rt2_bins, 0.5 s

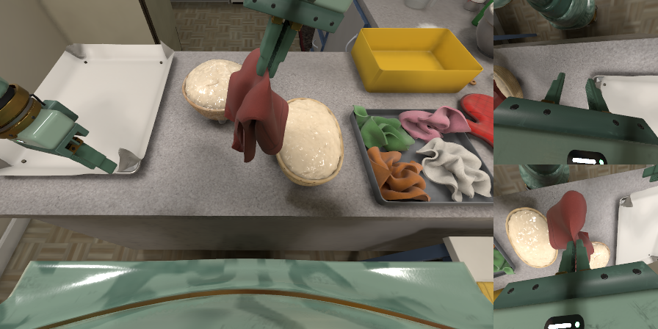R 396 -28 306, -1 26 -96, -4 96 26, 4. L 309 270 171, 0 -26 -97, 32 92 -25, 40. Base. Head 0 60. Camera 119 1 499, 50 0 -87, 0 -100 0

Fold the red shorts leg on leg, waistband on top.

0 128 128 128 128 128 128 253 128 128 128 128 128 128 163 127 141 128 128 128
